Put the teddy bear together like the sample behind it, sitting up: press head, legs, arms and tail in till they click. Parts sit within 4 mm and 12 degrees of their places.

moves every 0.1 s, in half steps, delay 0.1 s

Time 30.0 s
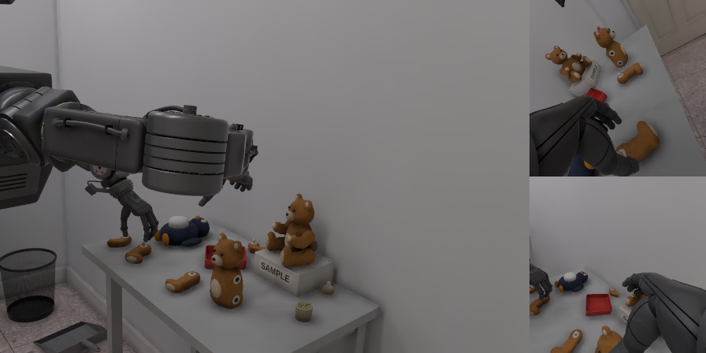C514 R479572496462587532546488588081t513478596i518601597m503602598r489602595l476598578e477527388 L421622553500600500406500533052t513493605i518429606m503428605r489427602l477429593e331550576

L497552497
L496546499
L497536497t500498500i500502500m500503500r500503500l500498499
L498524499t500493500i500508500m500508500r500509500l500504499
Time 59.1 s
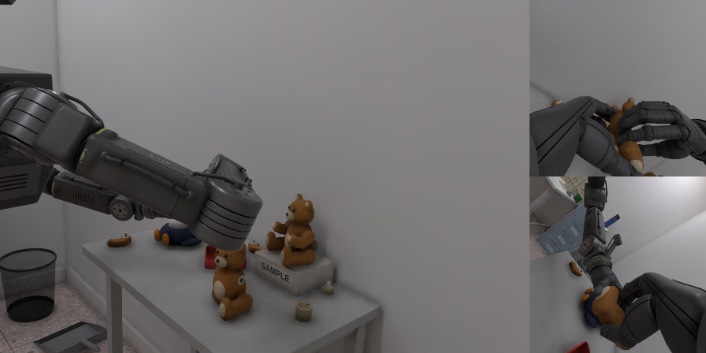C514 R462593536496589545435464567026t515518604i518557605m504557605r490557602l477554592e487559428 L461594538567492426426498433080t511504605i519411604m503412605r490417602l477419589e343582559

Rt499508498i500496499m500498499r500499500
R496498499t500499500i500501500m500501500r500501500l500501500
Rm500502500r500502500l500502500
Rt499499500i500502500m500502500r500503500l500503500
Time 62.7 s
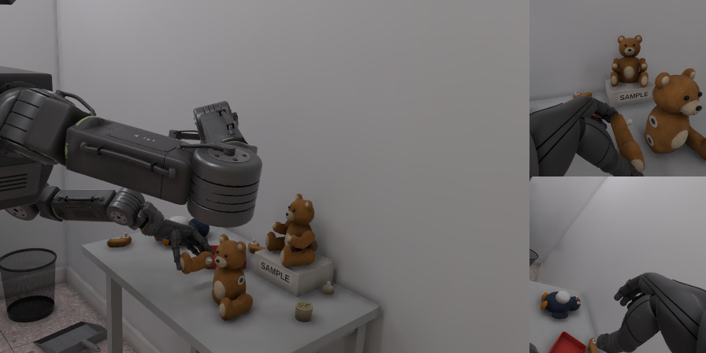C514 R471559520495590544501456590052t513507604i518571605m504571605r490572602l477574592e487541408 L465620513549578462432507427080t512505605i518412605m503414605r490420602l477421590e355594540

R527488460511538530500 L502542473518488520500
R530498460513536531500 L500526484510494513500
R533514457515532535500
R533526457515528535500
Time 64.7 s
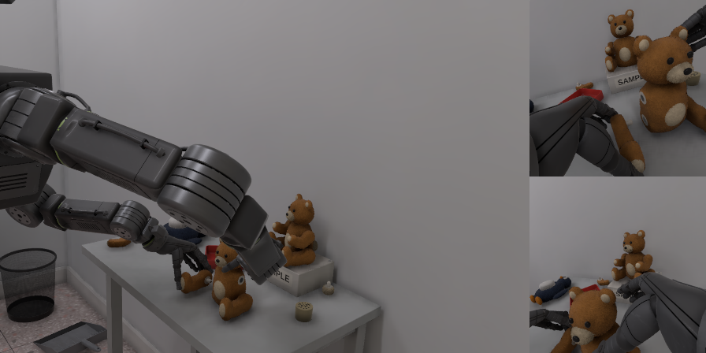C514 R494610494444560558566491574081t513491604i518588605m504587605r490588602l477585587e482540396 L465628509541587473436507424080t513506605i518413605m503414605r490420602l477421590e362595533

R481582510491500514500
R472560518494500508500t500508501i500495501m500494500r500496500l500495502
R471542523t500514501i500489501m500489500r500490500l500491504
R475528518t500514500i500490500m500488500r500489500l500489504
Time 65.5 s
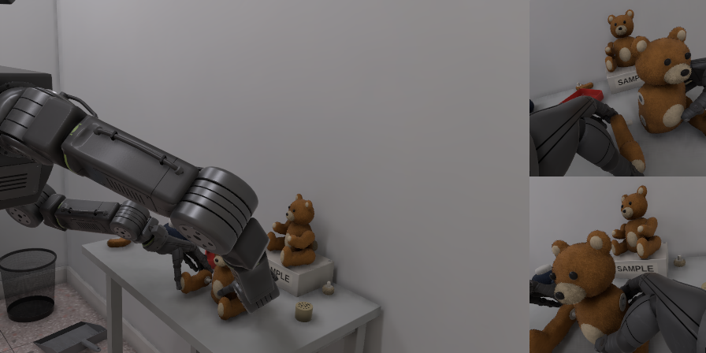C514 R489626497439557555567500575058t514503604i518573606m504574605r490571602l478569593e484550406 L465628509541587473436507424080t513506605i517413605m503414606r490420602l477421590e362596533

hold
Rt498512499i500498500m499497500
Ri500496500m499495500l500504499
Rt498512499i500495500
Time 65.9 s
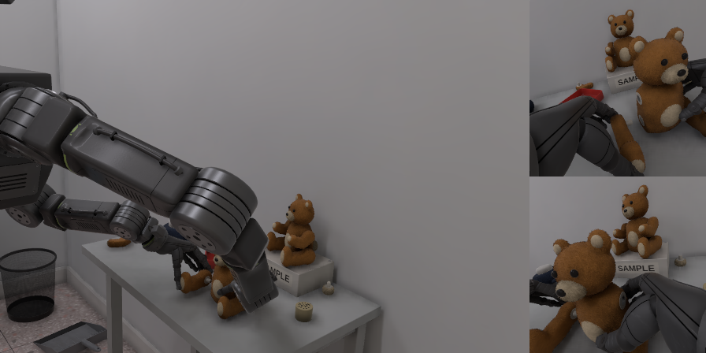C514 R489626497439557555566500575056t514507605i518575606m504577605r490571602l477571593e484550406 L465628509541587473436507424080t513506605i517413605m503414606r490420602l477421590e362596533

hold
Rt498514499i499493500m500493500r500498500l499502499
Rt498515499i499492500
Rt498517498i499491500 Lt501457499
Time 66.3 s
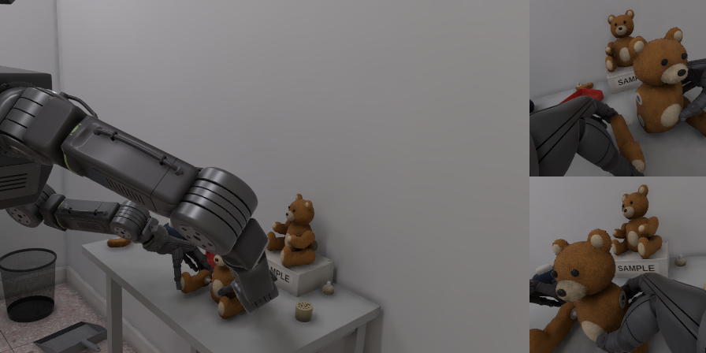C514 R489626498439557555566500575055t514508604i518575605m504576605r489571602l477573592e484550406 L465628509541587473436507424080t513506605i517413605m503414606r490420602l477421590e362596533

Rr500497500 L498500499
L503504497501500498500
L508510494
L513514490504500498500
Rt498519498i500491500m500493500r501497499 L515512489
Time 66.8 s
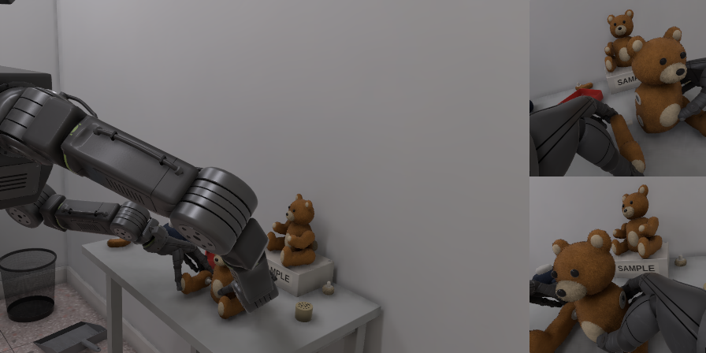C514 R489626498439557555566500575055t514508604i518575605m504576605r489571603l477573592e484550406 L466628509541587474436508424080t513506605i517413605m503414606r490420602l477421590e362596532

Rt498520497i500490500m500492499 L515508489
L512504489
L512500489
Rt497522497i499489500r500497500 L513498487
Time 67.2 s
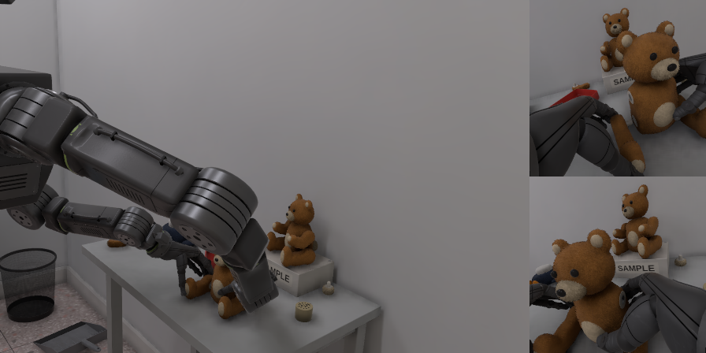C514 R489626497439557555566500575054t514508604i518574606m504575605r490570602l477573592e484550406 L468630507542587475436509424080t513506605i517413605m503414606r490420602l477421590e365596530

R497500500t498523497r500496500l500502500 L513498487
R496500502t498524496i499488500 L513498487
R493500505t498525496i499487500m500492500 L513498487e520492498
R491500505t498526495 L511498486e522488502
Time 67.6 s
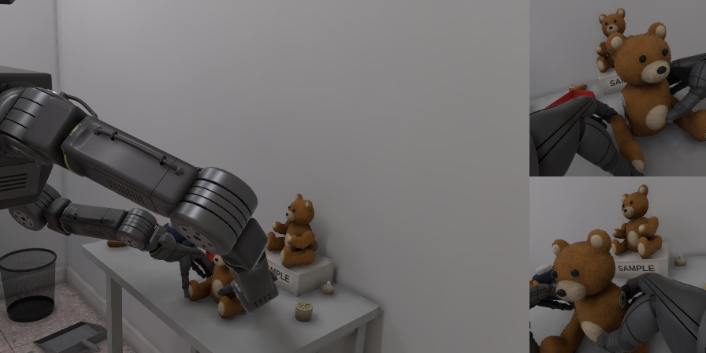C514 R489626498439557555567500575054t514508605i518574606m504575605r490570602l477574592e484550406 L471630505542587475436509424080t513506605i517413605m503414606r490420602l477421590e367595528

R487500510t499527494i500486499m500491499l500499500 L511498486t500458499e525484505
R483502512t500528494i500485499m500490499 L513500485e525484505
R483502512 L514500486e525484505
R483502512t501530494i500483499r501494500l500499500 Le522486508
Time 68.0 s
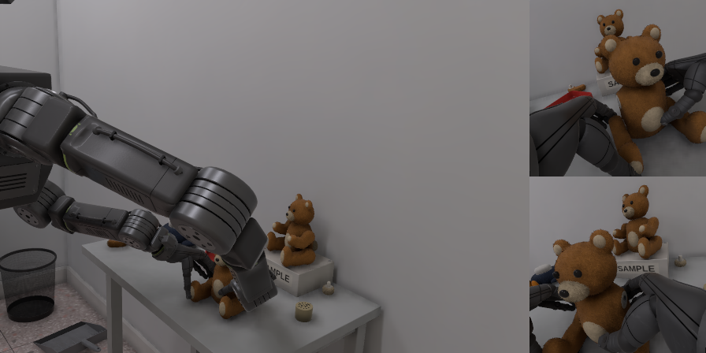C514 R488626498439558555567500574054t512509604i517575606m503576605r489571602l477573592e484550406 L472630504542588476437509423080t509506604i515413605m500414605r490420602l477421590e370594529

R484502510t504532493i500484500r501496500 L509500489t505451497i502526503m504517499e518486510
R488502508t504533492i500484499 L502500494e511488512
R492502504t504534491i500483499r501495500l499499500 L497500500e501492514
R497502500t504535491i500482499m501488500 L492500506e494496516
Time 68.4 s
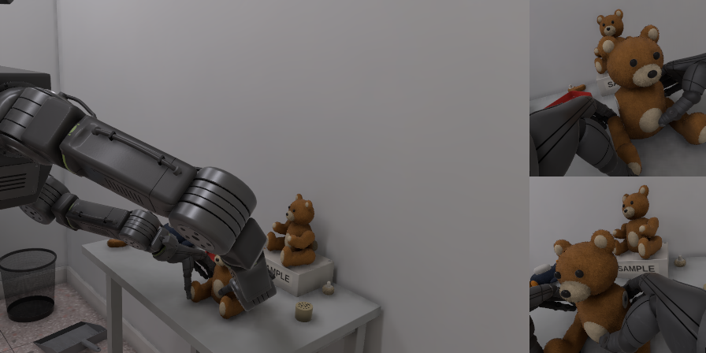C514 R488626498440558555567500574054t511509604i517575606m503576604r489572602l478572592e484550406 L472630504542588476437509423079t507504604i514412605m499413605r489420602l477421590e371592531

R498502499t504536490i500481499l500499500 L490500510e491498514
R498502499 L491500508e491500511
Rt503538489i500479499m500487499l500498500 L491500505501502498500e495500506
Rt502539488i499479498m500486498 L493498502
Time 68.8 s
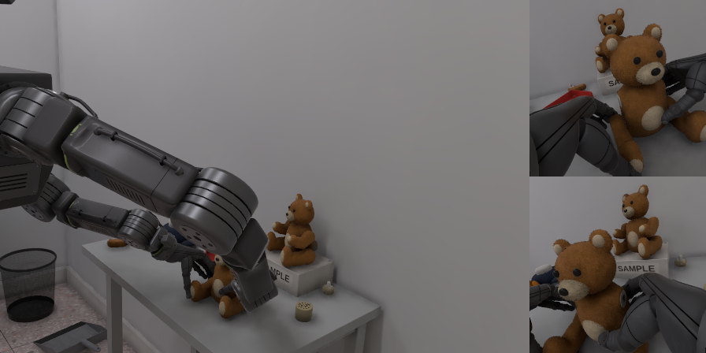C514 R489626498439557555567500575053t513510604i518575606m504576605r489572602l477571592e484550406 L471630505542587475436509423079t511504605i517412604m502413605r489420602l477421590e370592533

R500500497
Rt501541486i499477498r500494499l500501500
Lt501453496i498529503m501518500
Rt502543484i499476497m500485498
Rt500525495i499487500m500492500r500497500l500499500 Lt500474501i499516503m501510500
Rt500502500i500499500m500499500r500500501 Lt500498500i500501500m500501500l500499500
R501500496t500499500i500501500m500501500r500501500l500501500 Lt500501500i500499500m500499500r500499500
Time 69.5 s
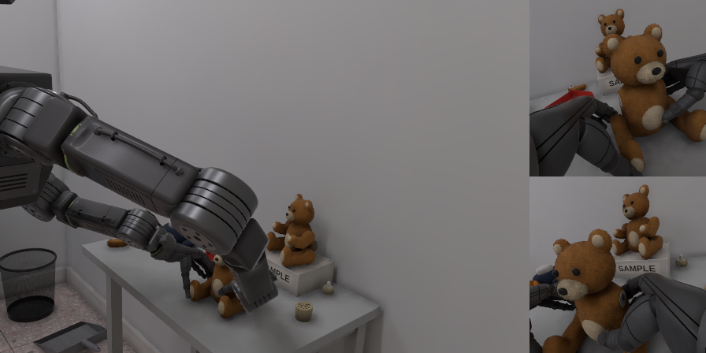C514 R488626498439557555566500575053t514510604i518575606m504576605r489571602l477571592e484550406 L471630505542587475436509424080t511504605i518411604m502413605r489420602l477421590e370592533

Rt500499500i500501500m500502500r500502500l500502500 Lt500501500i500499499m500499500r500498500l500498499
Rt499499500i500502500m500503500r500502500l500501500 Lt500501500i500498499m500498500r500497500l500498499
Rt499498500i500502500m500503500r500503500l500503500 Lt500501500m500497500r500496500l500497499
Rt499491499i500508500m500507500r500507500l500505499 L497498500t500508496i500492495m501493497r500489498l500492496
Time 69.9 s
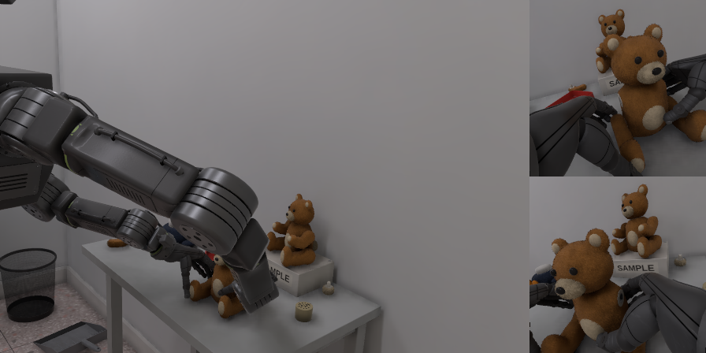C514 R489627497439557554567500575058t514508605i518578606m504578605r489573602l477573592e484550406 L471630505542587475436509424081t512507604i518409603m502411605r489418602l477419589e370592533

Rt499485500i500512498m500512500r500512500l500509497 Lt501512494i500491494m501491495r500485495l500487492
Rt499485499i500512496m499512498l500509496 Li499494496r500487495
Rt500492499i500505498m499506499r500507499l499507497 Li499499499m501497498
R497498500i500502499m500501500l499505497 Li500501501l500496497
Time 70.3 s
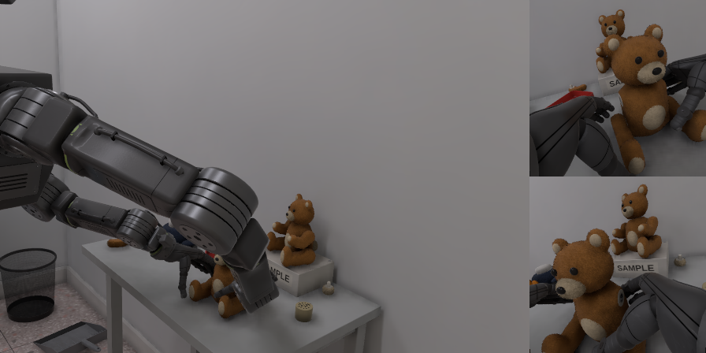C514 R489627497439557554567500575081t513493604i518588604m504590605r489585603l477582589e484550406 L471630505542587475436509424081t512517599i518401598m503402600r489404598l477407582e370592533

Ri499500500m500497501r500502500 Li500501501
Ri500499500m500496501
hold
hold
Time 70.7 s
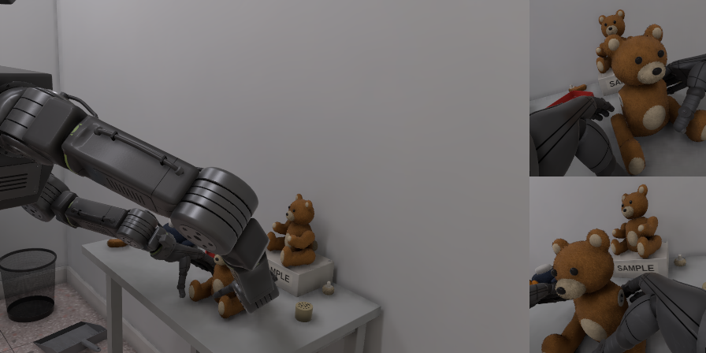C514 R489626497439557554567500575081t513491604i517587605m503589605r489588602l477584588e484550406 L471630505542587475436509424081t513519598i518402599m503401600r489401597l477404580e370592533

R498498499 L497498500
Ri500503499 L497496500
hold
hold
R498496499
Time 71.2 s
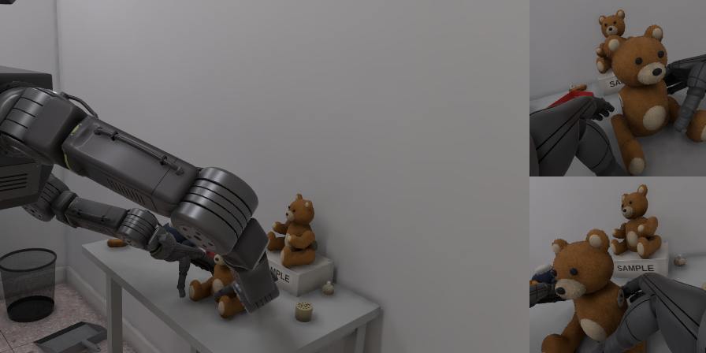C514 R489626497439557554566500575081t513491604i518585606m503588605r489588602l477584588e484550406 L471630505542587475436509424081t513519598i518402599m503401600r489401597l477404579e369592533

R501494496 L493492502
R509488489 L489482504
R516476484 L481468510498500499500
R519462480500500497500 L474454520497500497500
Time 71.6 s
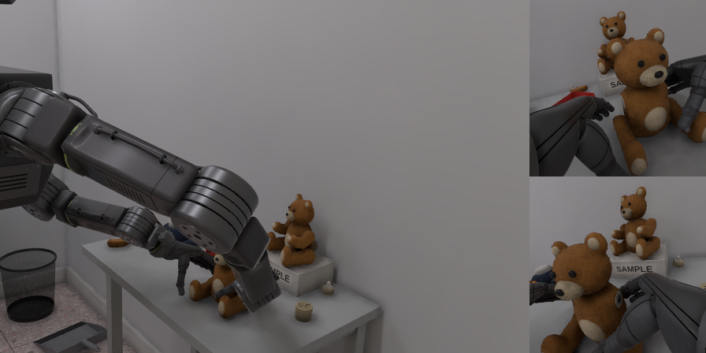C514 R490626496439557554566500575081t513491604i518585606m503588605r489588602l477584588e484550406 L470628506542587475436509424081t513519598i518402599m503401600r489401597l477404579e369592534

R514444483501496493500t500503501i500497500m500495500r500495500l500495503 L465442536492500494500t500496503i500505503m500505503r500505503l500505504
R499428494501494486500t500508501i500492500m500489500r500490500l500490504 L456436554486500489500e448486561
R478418511501490480500t500513501i500492500m500488500r500489500l500489503 L450438570479502485500i500505503m500505503r500505503
R458410533500488472500t500512500i500494499m500488500r500489500 L447442586472502480500t500496502i500505503m500505503r500505503l500505503
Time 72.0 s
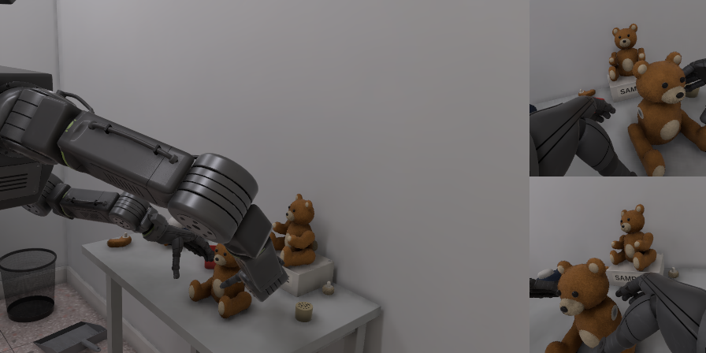C514 R492617494440560553565497576070t513497605i517578607m503580605r489581602l477577591e484544402 L465620511545585471436508423081t513516601i518406602m503406603r489405600l477408583e364591540

R442412548500484466500t500509499i500493499m500495500r500495500 L447448596468504476500t500493503i500502501m500501500
R435418560499482463500t500502499i500502499m500495500r500495500l500499500 L447452602465504474500t500479505i500509502m500504500
R433430569501480462500i500502500m500499500r500496500 L447456602465504474500t500495502i500504502m500501501e401464566
R435442579499476460500t501514499i500495500m500496499r500496500l500498500 L450458599466504475500t500503499i500498499m500501501
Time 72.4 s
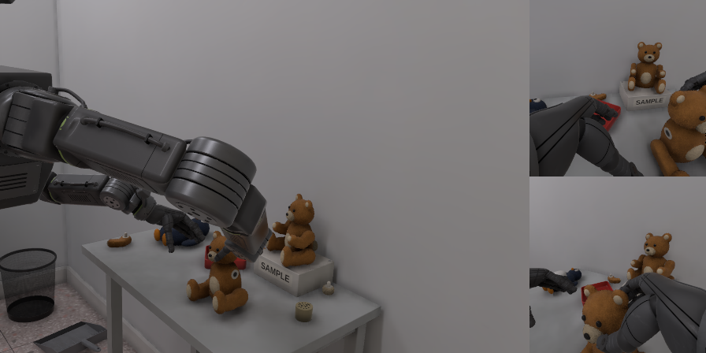C514 R484604501448570548557487581055t513506604i517575605m503571605r489572602l477572591e483538399 L457611526554572457435503424078t512503605i517415606m503410604r489409602l477412585e349588551

R436458587498472455500i500492500m500496499r500499500l500500501 L453460596466504475500m500500501
R438476597497468451500t501514499i500492500m500494499r500497500l500497500 L455460593468502476500
R439496605496462445500t501515499i500491500m500492499r500496500l500496500 L457464587469502477500
R436516613493458442500t501516499 L458464582471502479500
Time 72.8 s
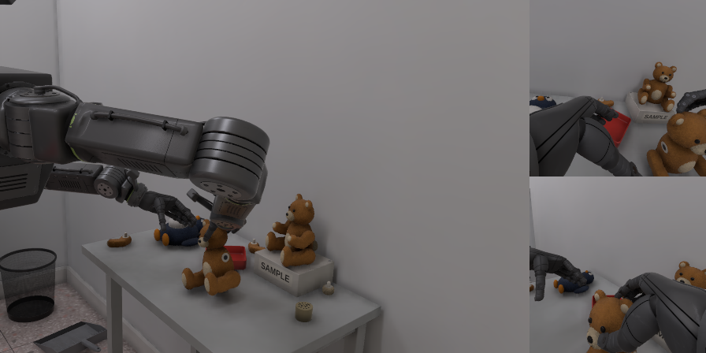C514 R475599515460582540539476589051t513509604i518573605m503571605r489569602l477569592e488533410 L450605540561556444434497425081t513510603i517414605m503410605r489410602l477412585e335581560

R434536614493454442500t501518498i500490499m501492499 L461466576472502480500
R430554613492452444500t501519498i499489500m501491499 L463470570474502481500
R424570608492450447500t496519497i499487499 L468474564477502484500
R421584606492448450500t492517498i499488500m500493499 L475478559479502485500
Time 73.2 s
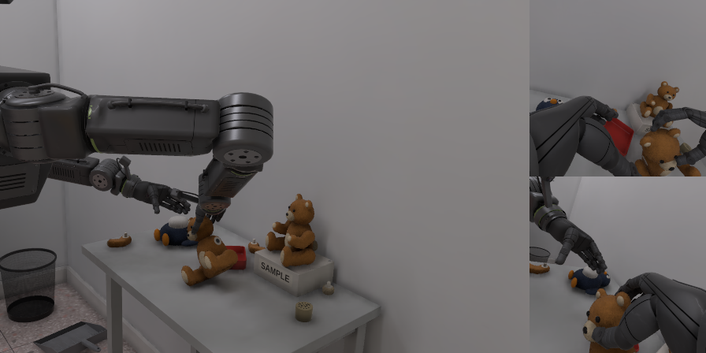C514 R464603533478593529508472596050t524511604i518576605m503571605r489566602l477567592e492527436 L444599551566540436432494427081t512511603i517414605m503410605r489410602l477412585e327572566

R417590598492446452500t488509500i500490500m500495500e451516680 L481480554482500488500
R411584590494446457500t485505501i500491500e436518670 L482482550483500489500
R393560580496444461500t498509499i499495500m501494499e422500658 L479478545483500489500
R376544572496446463500t503511499e408496650 L470474546483502486500
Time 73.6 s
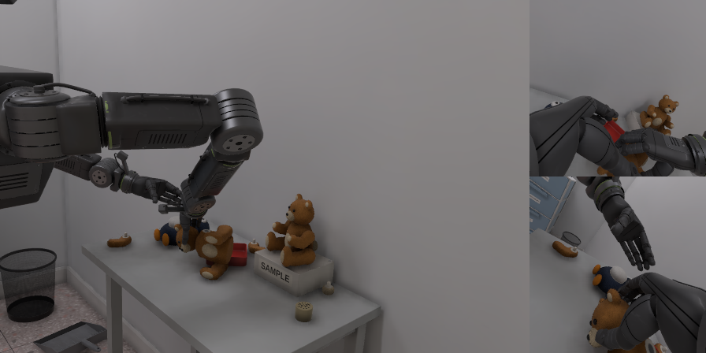C514 R452617548495598520473479594049t516510605i518572605m502571606r489566602l477567592e486528465 L442596560568528432431491428081t512511603i517414605m503410605r489410602l477412585e325560572

R367532564497446466500t502509499i499497500m501495499 L467472550481502485500
R362524560496448471500t500508499i499498500 L466472560479502485500
R362514555496450473500t498506500 L467472566476502483500
R360502548498454477500i499498500 L466470573473504483500
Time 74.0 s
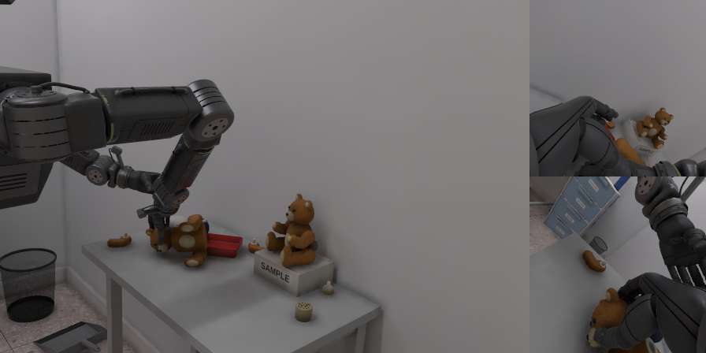C514 R432623559508598518444489582049t519510605i517572605m502571605r489566602l477567592e471527487 L436591569569515429430489429081t512511603i517414605m503410605r489410602l477412585e326549576

R363492538499458479500m500496500e387482578 L464468572472504480500
R372486530500462484500t499509499 L465468567474504481500
R393486523500468487500t500512499i499497500 L470472556477502484500
R419488516500476490500 L477480543483502489500
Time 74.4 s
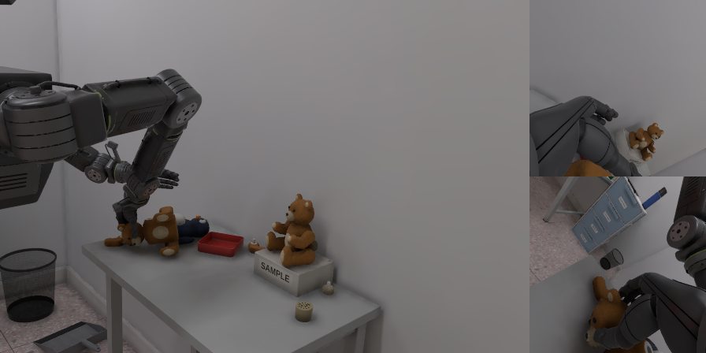C514 R411622565514597519426497568049t519510605i517573605m501571606r489566602l477567592e452524501 L431586581568497427427486433081t512511603i517414605m503410605r489410602l477412585e326544577

R447490511499484494500t499509499m501495499r500499500l500499500 L486486530489500491500
R472492503t498506499 L493490515494500495500
Rt496504499i500497500
R497496497503498500500
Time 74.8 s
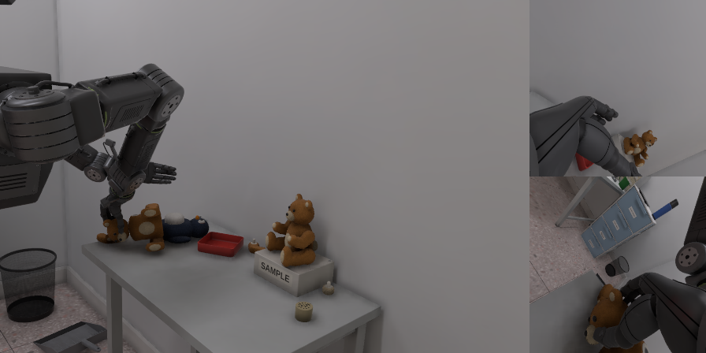C514 R403621567516597520421500561049t520511605i516573605m501571606r489565602l477566592e443522505 L428584586568489427426485434081t512511603i517413605m503410605r489410602l477412585e326544577

Rt496504500
Rt496504500m501497499
Rt496503500i501499500
Rt496504500
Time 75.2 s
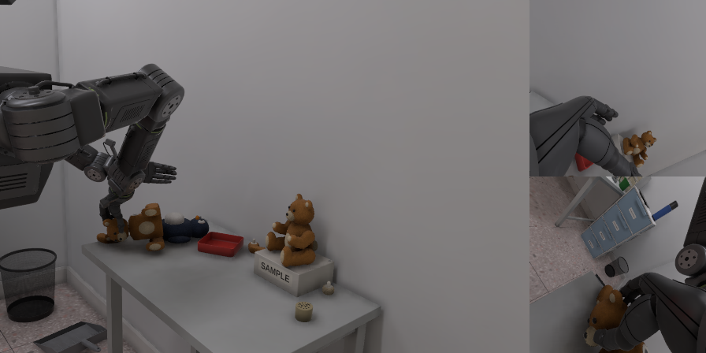C514 R402620567516596521420500560049t519509605i516572605m502570605r489565602l477566592e443522505 L428584586568488427426485434081t512511603i517413605m503410605r489410602l477412585e326544577

Rt498506500i500498500m501497500
Rt499508500m501496500 L503500497
R501500496t499509499
Rt499507499
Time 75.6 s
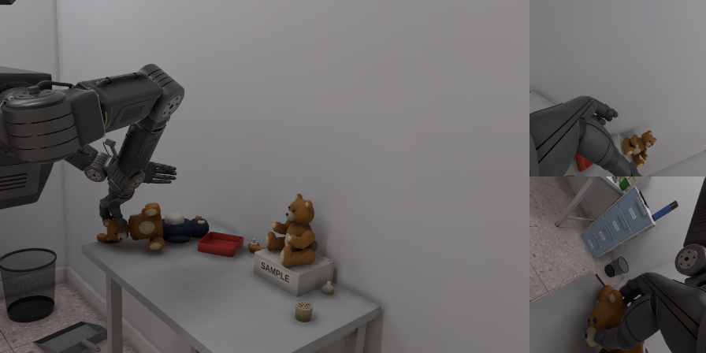C514 R402621568516596521420500560049t518510605i517572605m502570606r489565602l477566592e443522505 L428584586568488427427485434081t512511603i517413605m503410605r489410602l477412585e326544577

Rt498505499m501496499 L501498496
Rt497504500i500499500m501497499
Rt496503500
Rt496503500
Rt498506500i500498500m501496500
R501498496t500508500i499498500
R504498493t500509499m500496499
R506498487t499507499m500496499e515504494
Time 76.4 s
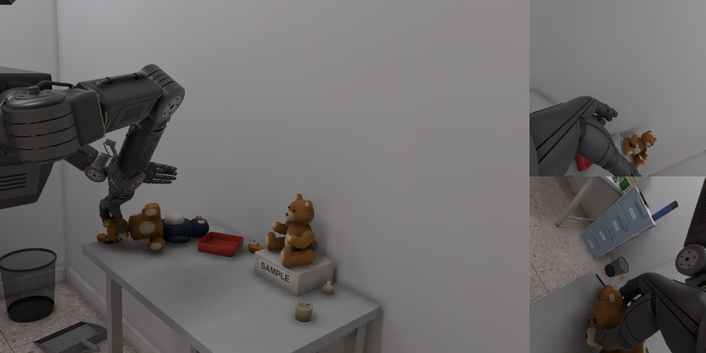C514 R402621567516596521420500560049t518510605i517572605m502571606r489565602l477566592e443522505 L429584586568488427427485434081t512511603i517412605m503410605r489410602l477412585e327544577

R509500479t498506500i500498500e522506492
R509502474t498504500i500498500e526508490
R510504472t498503500i500499500m501497500e527510489
R510506475t500502500m500499500e523512491
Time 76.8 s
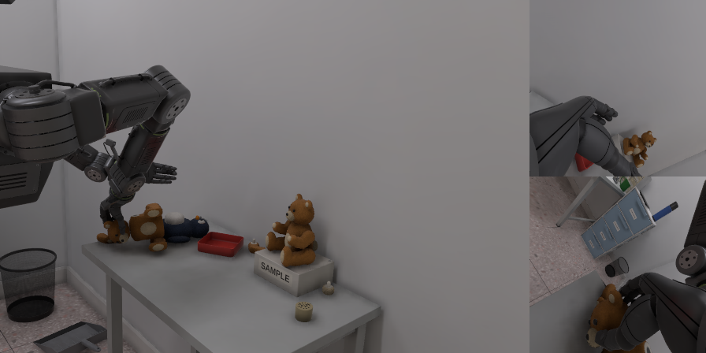C514 R404621565516596521420500560049t516509605i517572605m502571606r489565602l477566592e446522504 L429584586568488427427485434081t512511603i517412605m503410605r489410602l477412585e327544577

R509506479t502500500i500501500m500501500e516508493
R507506485t502499500i500502500m500501500r500502500l500502500e511510496
Rt501498500i500502500m500502500r500503500l500503500e507510498
R501504496t500497500i499503500m500502500r500504500l500503500
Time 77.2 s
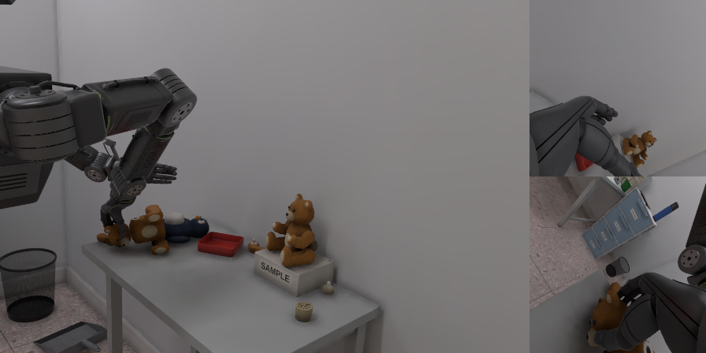C514 R405622562516596521420500560052t518509605i517574605m502572606r489566602l477567592e450523502 L429584586568488427427485434081t512511603i517412605m503410605r489410602l477412585e327544577

Rt500494500i499505500m500505500r500506500l500506500
R500500497t498489500i500511500m501510500r500515500l500511498
Rt497485499i501514498m501514499r500518500l500513496
Rt496486498i501511497m501513499r500517499l500511495
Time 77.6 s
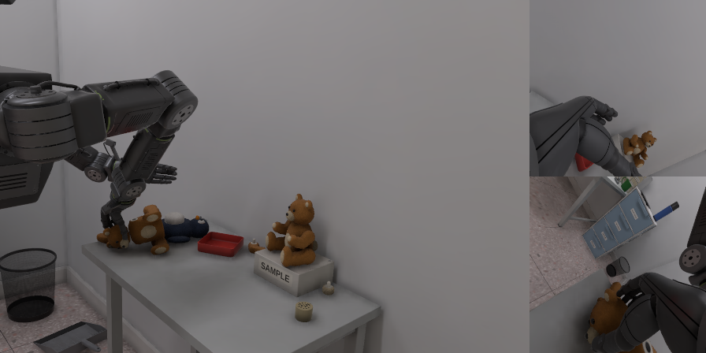C514 R405623562516596521420500560070t517500605i517584605m502580606r489578603l477578591e450524502 L429584586568488427426485434081t512511603i517412605m503410605r489410602l477412585e327544577

R500496497i501504498
R500490497i501502500l499505497
R500480497t499502500i500499500m500498500r500498500l499503499e501488498
R500462497t499507502i500496501e504474495
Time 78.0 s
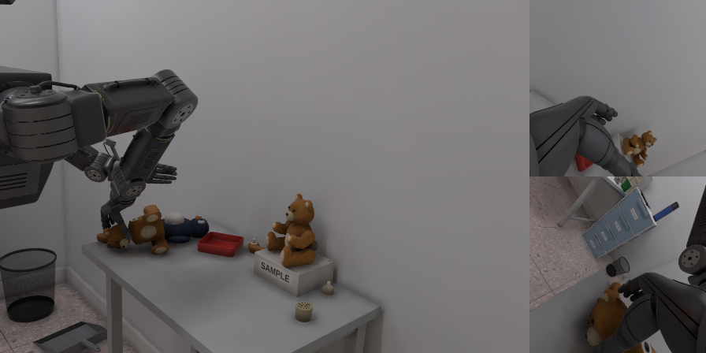C514 R405622562516596521420500560081t513489603i518589604m503590605r489591602l477585587e450524502 L429584586568488427427485434081t513511603i517412605m503410605r489410602l477412585e327544577

R500446497t500501500i500500501m500499500r500499500e499456494
R503436500500504497500t500500501i500500501m500498500r500499500e495444493
R504434501499510494500t500498500i500501500m500499500e485440496
R508444506500520490500e481448498
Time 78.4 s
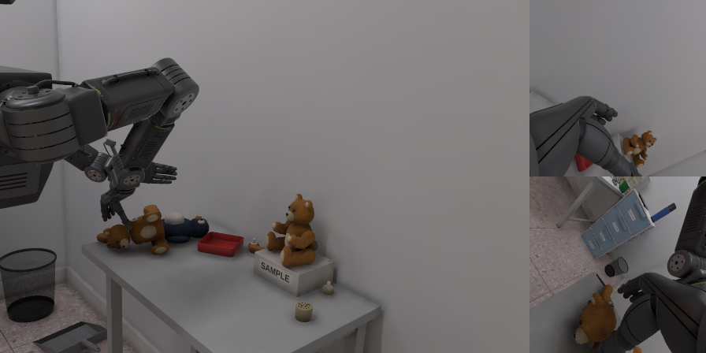C514 R405614562517596521421500561081t513491604i518587605m503588605r489588602l477586587e451518501 L429584586568488427426485434081t513511603i517412605m503410605r489410602l477412585e327544577

R511458509500528484500e475460502
R514474511501536480500e476480507
R517486514502542476500e478500511
R520494517502546473500e483522514
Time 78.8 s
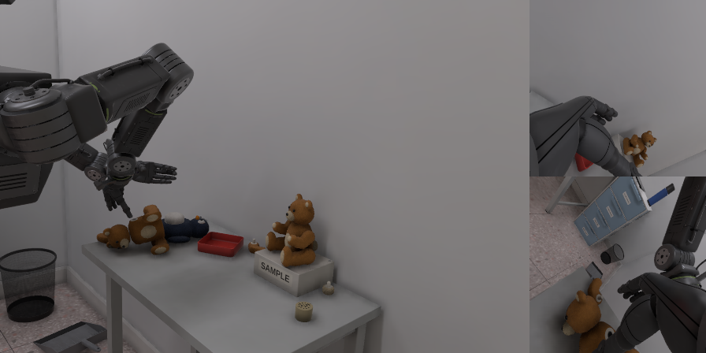C514 R407608564527594518431506573081t513491604i518588605m503587605r489588602l477586586e448511501 L429584586568488427426485434081t513511603i517412605m503410605r489410602l477412585e327544577

R520498517502548473500e484536516
R520502517502548473500e483544517
R519504515502544473500e480548518
R515508513501538477500e478548518
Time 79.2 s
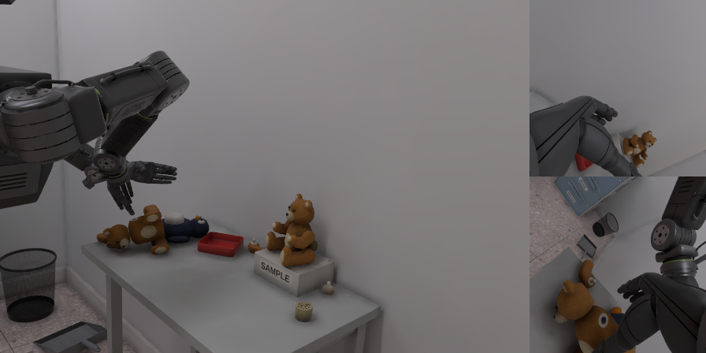C514 R411607567544589509454514588081t513491604i518588605m503587605r489588602l477586586e446515503 L429584586568488427427485434081t513511603i517412605m503410605r489410602l477412585e327544577

R512512510502530481500e479548516
R508512506502520488500e490542510
R505512504502512491500e496536505
R503508500
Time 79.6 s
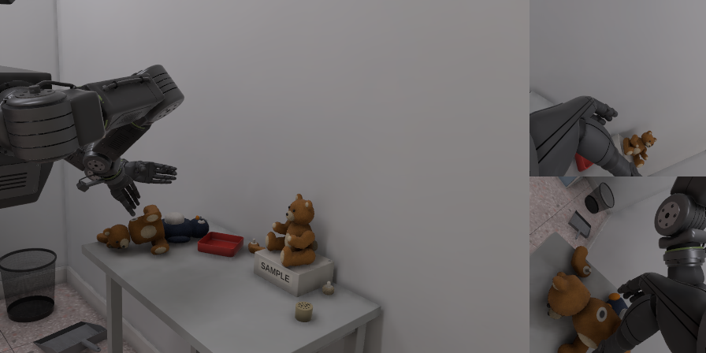C514 R413609569554584502470517594081t513491604i518588605m503587605r489588602l477586586e443522505 L429584586568488427427485434081t513511603i517412605m503410605r489410602l477412585e327544577

R503506497501502498500
hold
hold
R500498497
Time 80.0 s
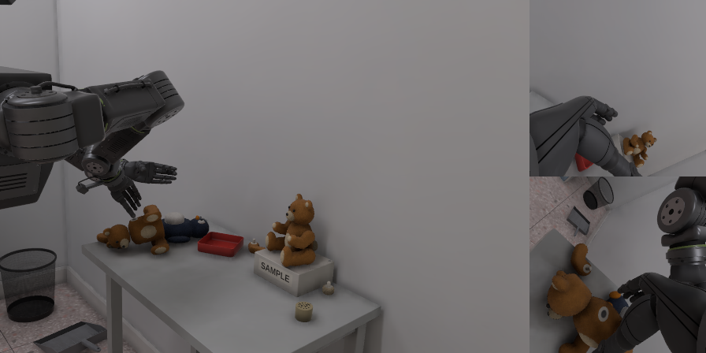C514 R413610569555584501472517594081t513491604i518588605m503587605r489588602l477586586e443525506 L429584586568488427427485434081t513510603i517412605m503410605r489410602l477412585e327544577

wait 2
R500502497503498500500
R501504496507496498500e511514496
R502510494511492496500e517530496
R504516493515488494500e528542492
R507524495519486492500e530548486
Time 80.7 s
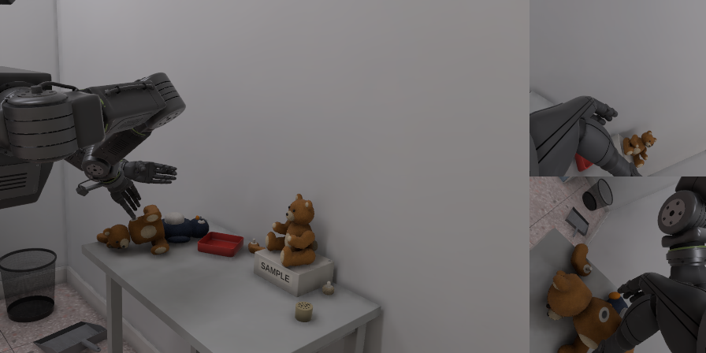C514 R413611569555583505470515594081t513491604i518588605m503587605r489588602l477586586e444526505 L429584586568488427427485434081t513510603i517412605m503410605r489410602l477412585e327544577

R511530496521486494500e526552488
R517532498517488496500e530556483
R520536501511492496500e529560480
R523536503e524564481
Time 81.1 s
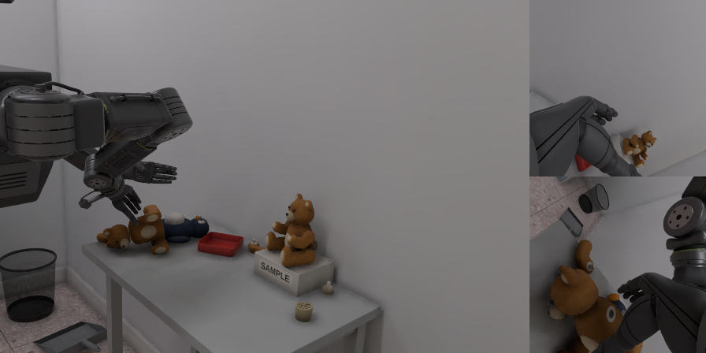C514 R415615569557580517464507593081t513491604i518588605m503587605r489588602l477586586e449534503 L429584586568488427427485434081t512510603i517412605m503410605r489410602l477412585e327544577

R525534505t500505501i500498501m500497501r500497500l500501500e523560478
R523528503t500511501i500492501m500491501r500492500l500497502e521552478
R517522501t500514500i500488500m500488500r500488500l500492504e514544483
R513516500t500511500i500489500m500489500r500488500l500490504e509536486
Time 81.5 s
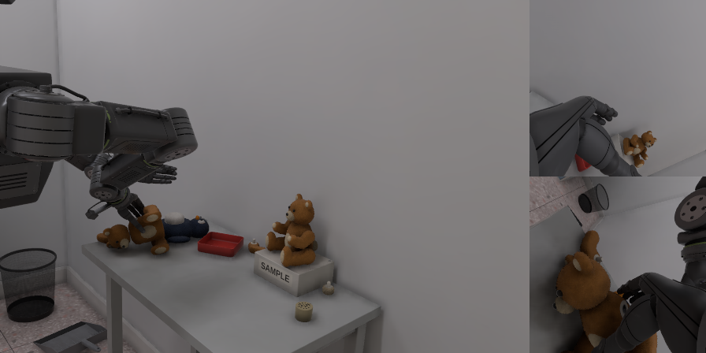C514 R419620570558579520462505592075t513496605i518584606m503584606r489584602l477586587e453543500 L429584586568488427427485434081t512510603i517412605m503410605r489410602l477412585e327544577

Rt500510500i500490500m500489500r500488500l500490503e506526489
Rt500499500i500489500m500489500r500501500l500491502
Rt501518499i500494500m500498499r501498500l500496501
Rt503538493i500488499m500497499r501497500
